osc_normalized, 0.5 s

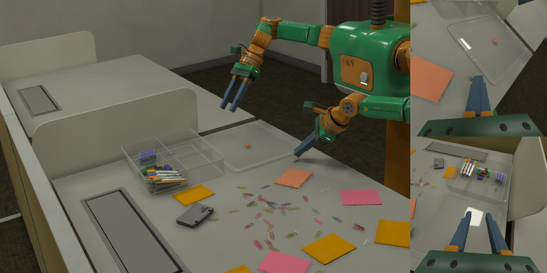R 458 -190 124, 66 15 -74, 20 -98 -2, 34. L 363 32 28, 28 -63 -72, -56 -72 41, 0. Camera 1131 1105 668, -38 -84 -40, -89 45 -10

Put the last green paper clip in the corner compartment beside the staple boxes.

[0.000, 0.000, 0.000, 0.000, 0.000, 0.000, 0.15, 0.003, -0.002, -0.040, 0.000, 0.000, 0.000, 1.00]
